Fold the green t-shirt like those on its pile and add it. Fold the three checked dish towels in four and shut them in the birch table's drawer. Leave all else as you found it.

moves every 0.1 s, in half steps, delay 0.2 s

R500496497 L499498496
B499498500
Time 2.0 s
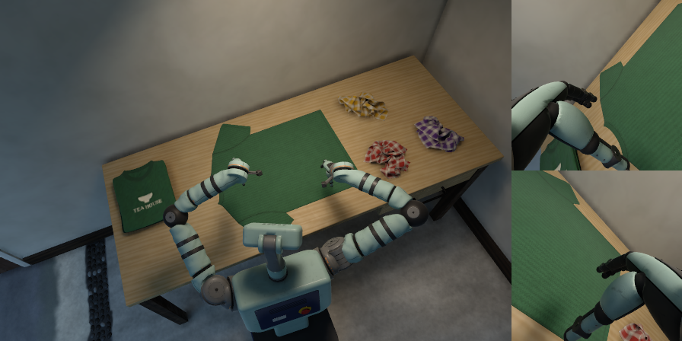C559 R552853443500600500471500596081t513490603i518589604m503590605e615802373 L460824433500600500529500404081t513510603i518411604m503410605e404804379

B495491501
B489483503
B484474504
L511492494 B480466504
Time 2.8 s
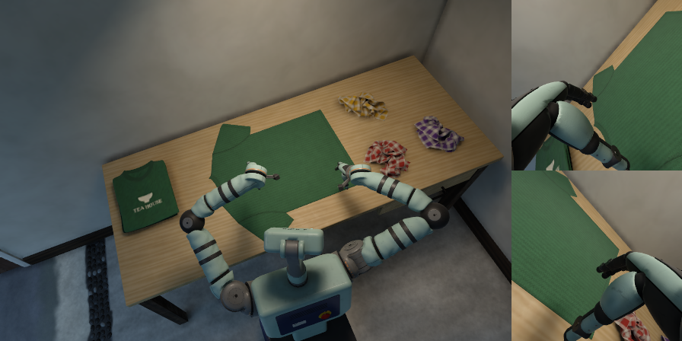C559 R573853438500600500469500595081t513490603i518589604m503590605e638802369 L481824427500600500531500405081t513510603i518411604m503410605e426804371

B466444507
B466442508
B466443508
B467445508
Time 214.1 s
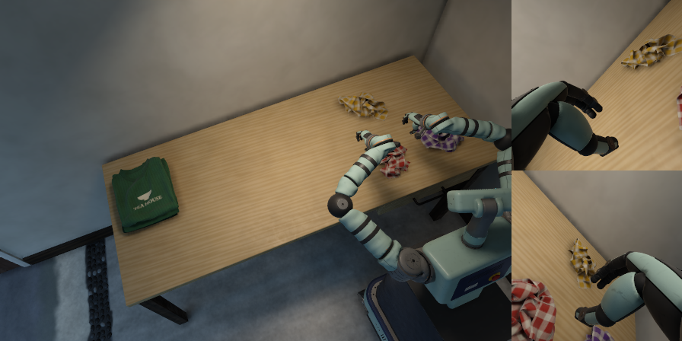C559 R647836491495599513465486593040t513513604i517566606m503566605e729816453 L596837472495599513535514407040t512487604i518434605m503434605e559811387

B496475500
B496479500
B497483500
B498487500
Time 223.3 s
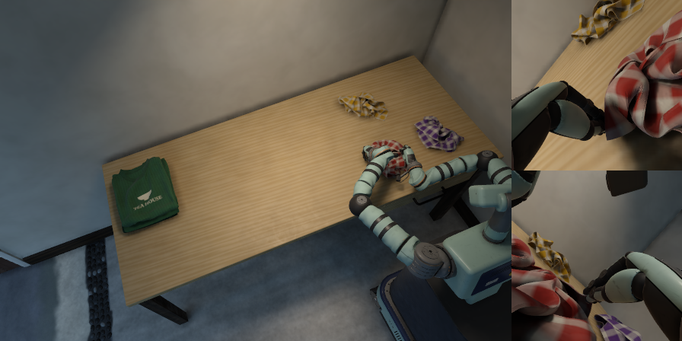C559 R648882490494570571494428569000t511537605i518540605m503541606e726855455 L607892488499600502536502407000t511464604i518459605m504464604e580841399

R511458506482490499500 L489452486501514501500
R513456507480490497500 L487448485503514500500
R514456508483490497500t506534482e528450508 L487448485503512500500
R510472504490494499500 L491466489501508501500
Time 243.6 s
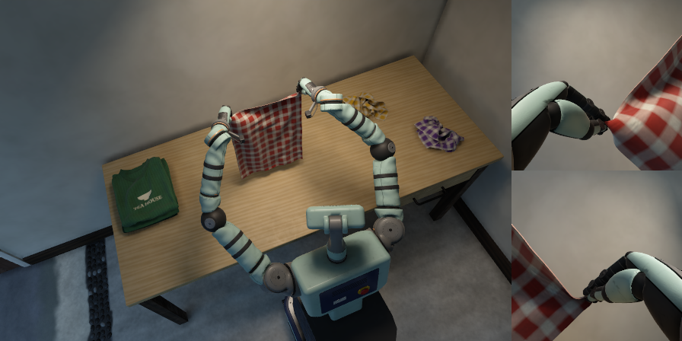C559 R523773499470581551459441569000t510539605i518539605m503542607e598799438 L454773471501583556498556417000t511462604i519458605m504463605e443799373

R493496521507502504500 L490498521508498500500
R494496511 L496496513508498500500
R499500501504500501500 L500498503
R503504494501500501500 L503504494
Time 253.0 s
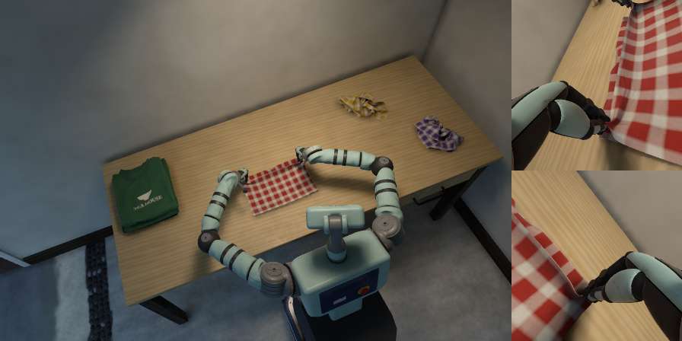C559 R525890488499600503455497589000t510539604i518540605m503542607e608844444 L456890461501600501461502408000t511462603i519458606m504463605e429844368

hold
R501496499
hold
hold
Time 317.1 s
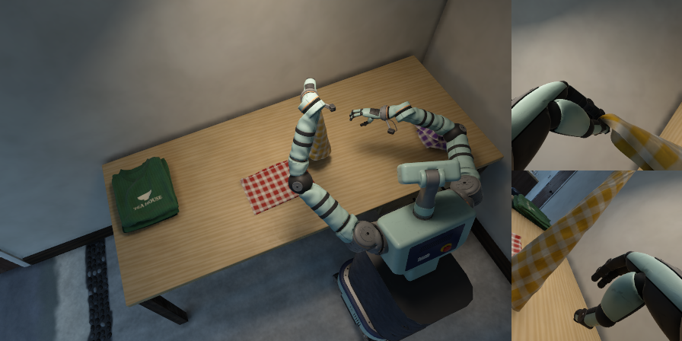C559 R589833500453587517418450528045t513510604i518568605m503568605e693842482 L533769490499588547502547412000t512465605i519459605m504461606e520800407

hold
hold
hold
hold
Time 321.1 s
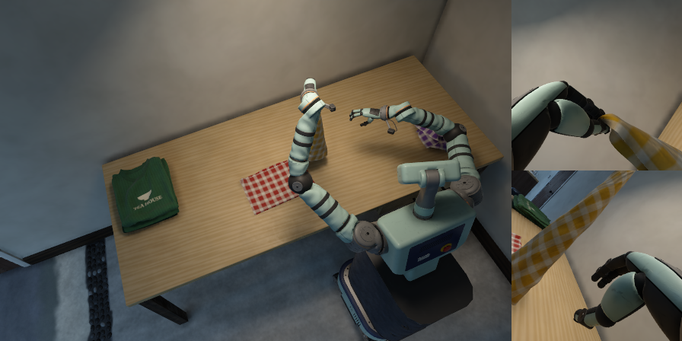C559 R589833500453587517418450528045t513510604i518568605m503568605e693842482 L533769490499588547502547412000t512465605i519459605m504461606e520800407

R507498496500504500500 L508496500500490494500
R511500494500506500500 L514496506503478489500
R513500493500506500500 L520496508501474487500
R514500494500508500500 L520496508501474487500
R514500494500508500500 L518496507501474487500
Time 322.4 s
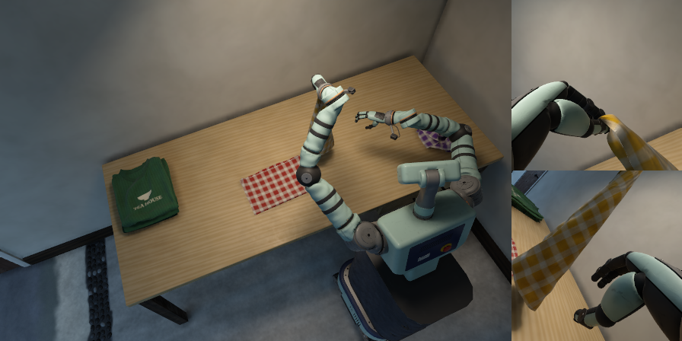C559 R595835497455586523423450539045t513510604i518568605m503568605e699842481 L542769495498587548554542427000t512465605i519459605m504461606e530793412

R508502491500508500500 L516498504504474487500
R507500490500508500500 L516496504508476489500
R507500490500508500500 L516496504513476490500
R507500490501508499500 L516498504514476491500
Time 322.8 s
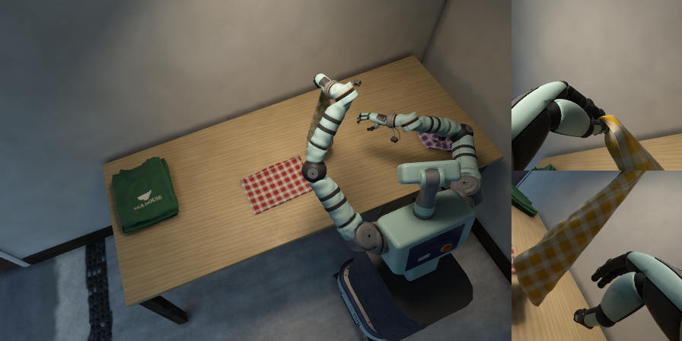C559 R597836496457586526426450544045t513510604i518568605m503568605e700842480 L545769497497586551571538440000t511465605i519459605m504461606e535791414

R507502490500508500500 L516498504513476493500
R507502490500508500500 L516500504511476491500
R507502490500508500500 L514500503513476490500
R507500490500506500500 L514498503514476491500
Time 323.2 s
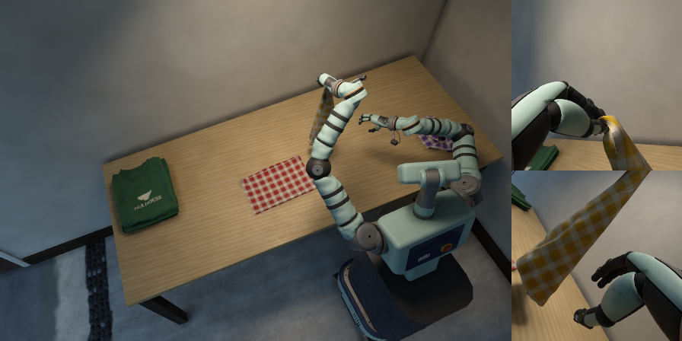C559 R598837494458586528429450549045t513510604i518568605m503568605e700842480 L548769499492581558583538458000t511465605i519460605m504461606e539790416

R506500489500508500500 L514498503514476491500
R506502489500508500500 L517500503513478490500
R506502489500508500500 L514500503513478490500
R504502490501508499500 L514500503513476493500
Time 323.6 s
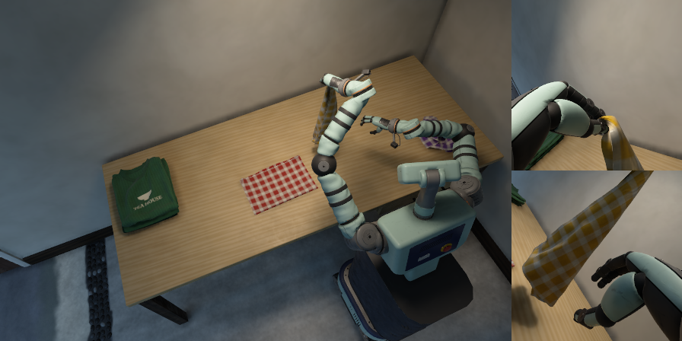C559 R600838493460586531432450553045t513510604i518568605m503568605e700842480 L551769501487576564591535478000t511465605i519460605m504461606e544789419

R503502489501508499500 L514498503513476493500
R504502487500508500500 L514498503513476490500
R506500489500508500500 L513500501513478490500
L510498499508486494500
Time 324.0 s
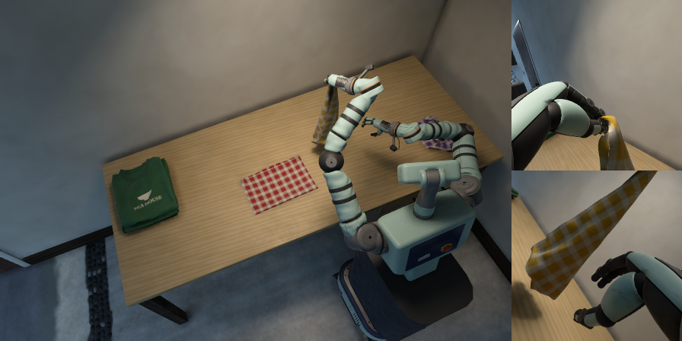C559 R601839491462586533435450557045t513510604i518568605m503568605e699841481 L554769503480571568595530497000t511465605i519460605m504461606e552788422

hold
hold
hold
R499498496
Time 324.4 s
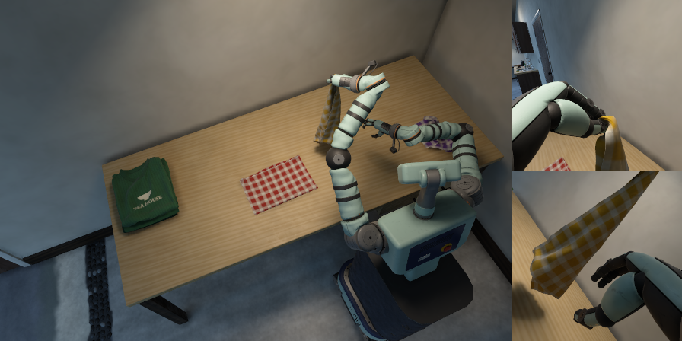C559 R602840490463586534437450559045t513510604i518568605m503568605e699841481 L556769504477568569596526507000t511465605i519460605m504461606e555788423

L499498496
L497500494
L497500494
hold
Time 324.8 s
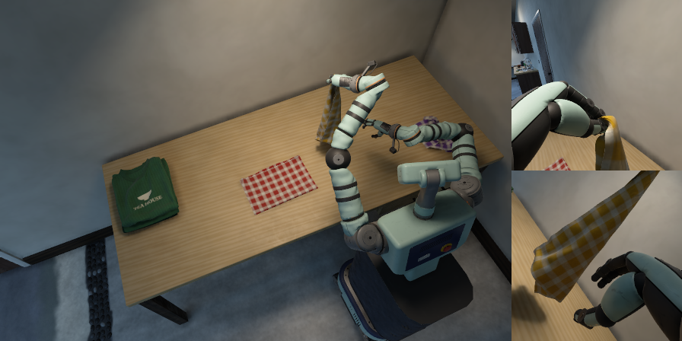C559 R602840490463586534437450559045t513510604i518568605m503568605e699841481 L555769504477568569596526507000t511465605i519460605m504461606e555788423

hold
hold
hold
hold
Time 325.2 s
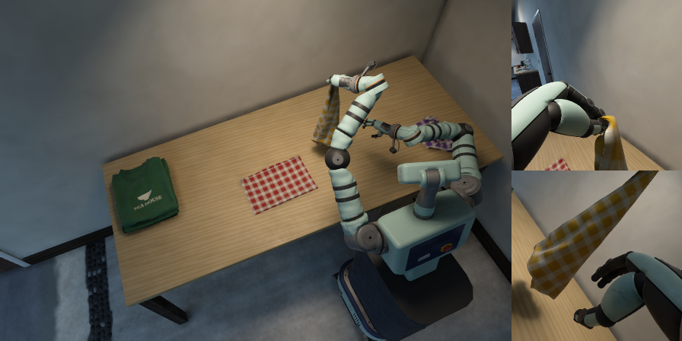C559 R602840490463586534437450559045t513510604i518568605m503568605e699841481 L555770504477568569596526507000t511465605i519460605m504461606e554788423

hold
hold
hold
hold
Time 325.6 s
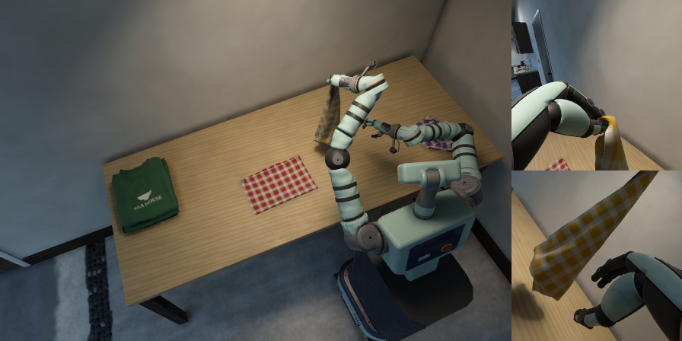C559 R602840490463586534437450559045t513510604i518568605m503568605e699841481 L555770504477568569596526507000t511465605i519460605m504461606e554788423

hold
hold
hold
hold
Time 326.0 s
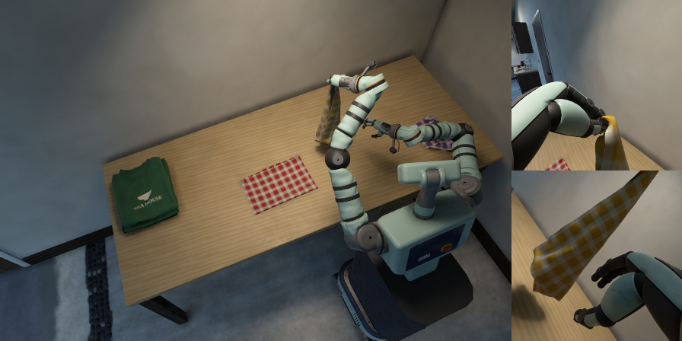C559 R602840490463586534437450559045t513510604i518568605m503568605e699841481 L555770504477568569596526507000t511465605i519460605m504461606e554788423

hold
hold
hold
hold
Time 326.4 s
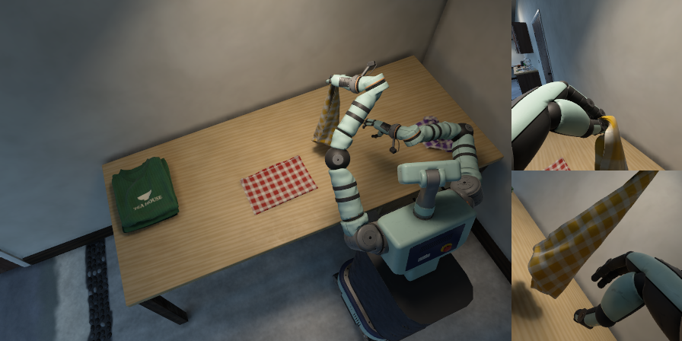C559 R602840490463586534437450559045t513510604i518568605m503568605e699841481 L555770504477568569596526507000t511465605i519460605m504461606e554788423

hold
hold
hold
hold
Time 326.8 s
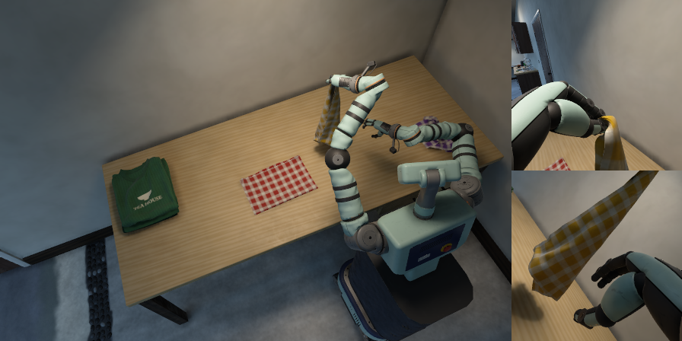C559 R602840490463586534437450559045t513510604i518568605m503568605e699841481 L555770504477568569596526507000t511465605i519460605m504461606e554788423

hold
R483504486507498487500t500497500i500503500m500503500
R467514473515496476500t500493500i500508500m500508500
R459516468517494472500t500493500
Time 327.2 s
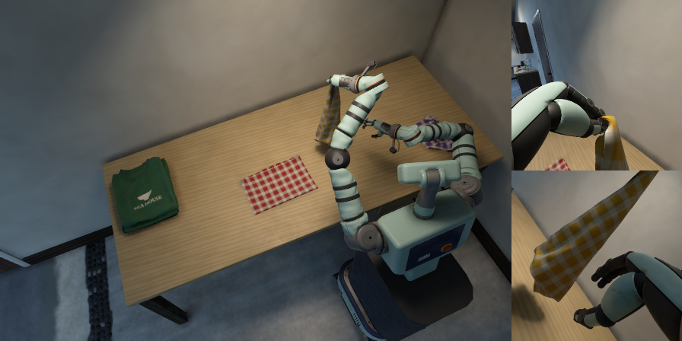C559 R601840490464587535436450558045t512510604i518568605m503568605e697840481 L555770504477568569596526507000t511465605i519460605m504461606e554788423

R459516468517494472500
R460516469520494472500
R462516473520494472500
R462514473518494473500
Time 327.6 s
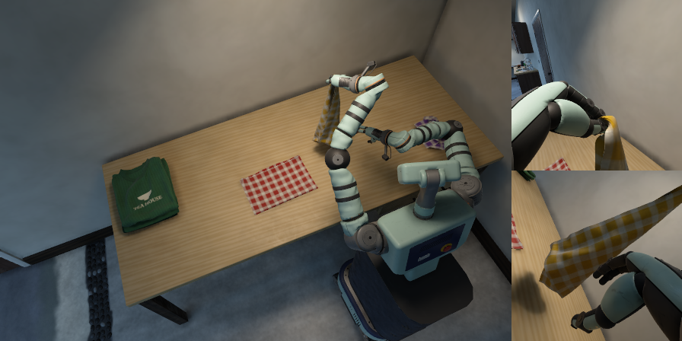C559 R593845484481587545424458549059t512504605i518576605m503576605e682836483 L555770504477568569596526507000t511465605i519460605m504461606e554788423

R462514473518494473500
R462516476518494473500
R460516478518494473500
R460516478521492476500
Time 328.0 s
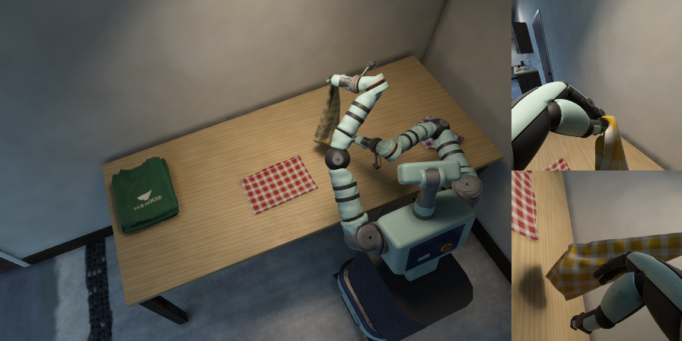C559 R585848479497582557414469540060t512503605i518576605m503576605e667832482 L555770504477568569596526507000t511465605i519460605m504461606e555788423

R462516479522490480500
R463514480524488481500
R463514480525488480500
R463516480525488480500
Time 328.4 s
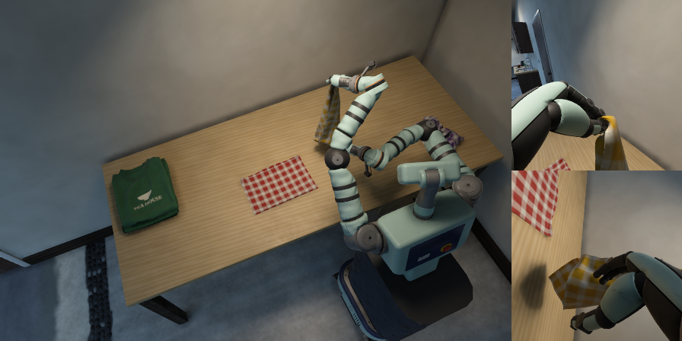C559 R577852476507571570407479531060t512503605i518576605m503576605e655831479 L555770503477568569596526507000t511465605i519460605m504461606e554788423

R465516482524488481500
R465514482524490481500
R466514483525490483500
R465514485525488480500
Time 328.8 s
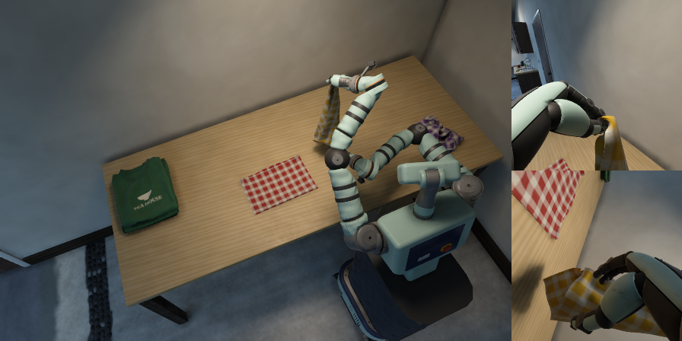C559 R568856473510555583403489519060t512503605i518576605m503576605e645831474 L555770503477568569596526507000t511465605i519460605m504461606e555788423

R466512486524488481500
R480506492
R496500496503498497500
hold
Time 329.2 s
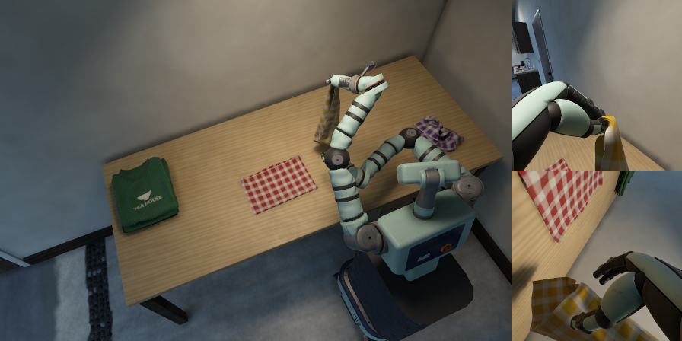C559 R560859470510538592401500511060t512503605i518576605m503576605e638831470 L555770503477568569596526507000t511465605i519460605m504461606e554788423

hold
hold
hold
R501498499
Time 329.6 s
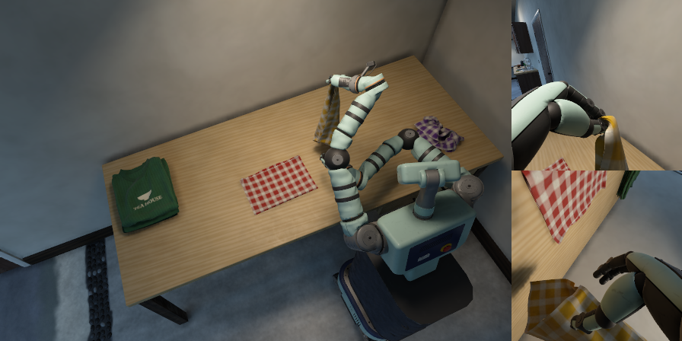C559 R560859470510538592401500510060t512503605i518576605m503576605e638831470 L555770503477568569596526507000t511465605i519460605m504461606e554788423

R500498500
hold
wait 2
R500496500496506501500 L504498496503492503500
R499494504492512503500 L510498496509486506500
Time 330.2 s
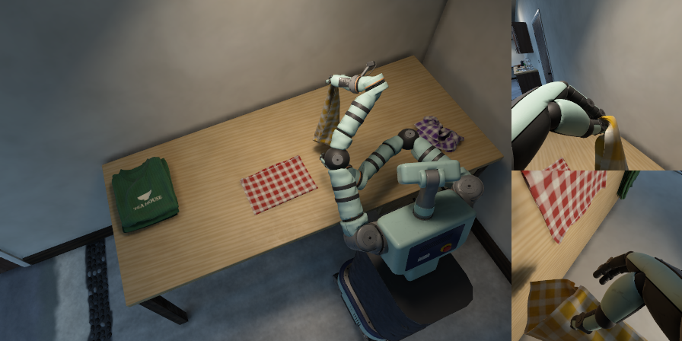C559 R560859471510538592401500510060t512503605i518576605m503576605e638831470 L555770503477568569596526507000t511465605i519460605m504461606e554788423

R499492507492512503500e491496494 L513498496510484507500i496521488
R497492506492512503500 L511498497510484507500
R496490507492514503500 L511496497510484507500e530530527
R496490507492514503500 L511496497510484507500e536554538
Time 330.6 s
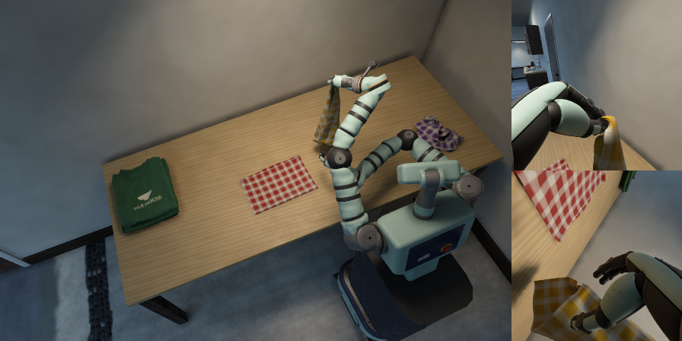C559 R560858472516543589402499518060t512503605i518576605m503576605e636831469 L556770503467563570594529518000t511465605i518460605m504461606e559788424

R497492506490514501500 L508502497510482507500e536550532
R497492506490514501500 L508502497510482507500e536534521
R496492504492512503500 L510502496509482508500e538524515
R496492504490512504500 L510500496509482508500e540518511
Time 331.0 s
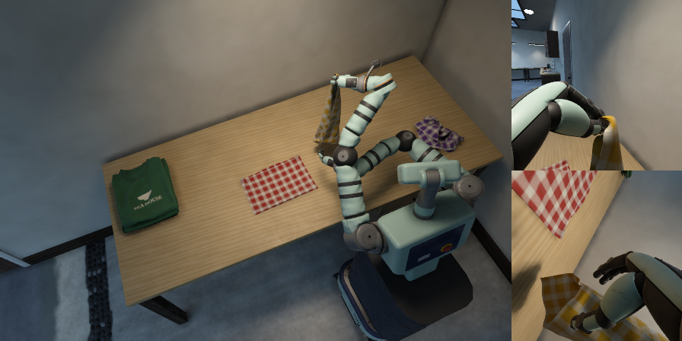C559 R559857474525550583404500529060t512503605i518576605m503576605e634830466 L557769504456556570590532531000t511465605i518460605m504461606e566797431

R497492506490514504500 L510498496510484507500e537512508
R497490506492512503500 L510496496510486507500e533506504
R500494503496508501500 L507500496506490506500
hold
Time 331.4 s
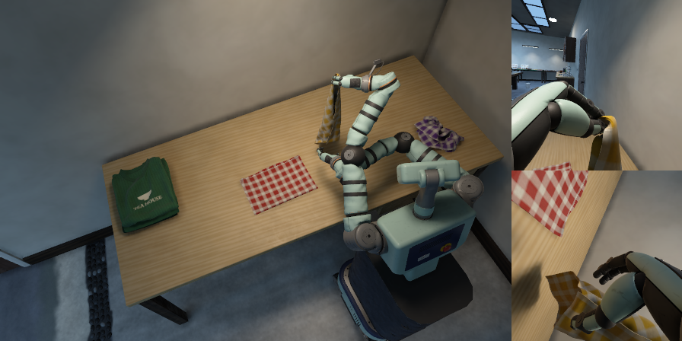C559 R558857475532556576408500539060t512503605i518576605m503576605e631831465 L559769504445549567583534544000t511465605i518460605m504461606e574800432

hold
hold
hold
hold
